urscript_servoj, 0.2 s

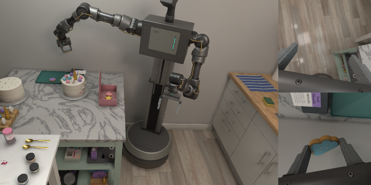R joints -45 113 -47 64 -24 44 51, 110 -853 1104, -37 -3 -93, 57 -80 -21, 60. L joints 17 6 -22 124 -1 -107 24, 522 169 1098, 53 0 -85, 1 -100 0, 110. Torso joints 941. Base. Camera 1569 237 1953, -78 -20 -59, -32 94 10
servoj([-0.7872, 1.9666, -0.8254, 1.1189, -0.4122, 0.7599, 0.8966]) # right
rq_move(115) # right
servoj([0.2919, 0.1062, -0.3850, 2.1593, -0.0216, -1.8721, 0.4273]) # left
rq_move(0) # left
set_torso([0.941])
set_base([0.000, 0.000, 0.0000])

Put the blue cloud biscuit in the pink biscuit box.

servoj([-0.7017, 1.9920, -0.8989, 1.3187, -0.3328, 0.6990, 0.7266]) # right
rq_move(120) # right
servoj([0.2921, 0.1058, -0.3848, 2.1602, -0.0214, -1.8733, 0.4268]) # left
set_base([0.000, 0.000, -0.0003])
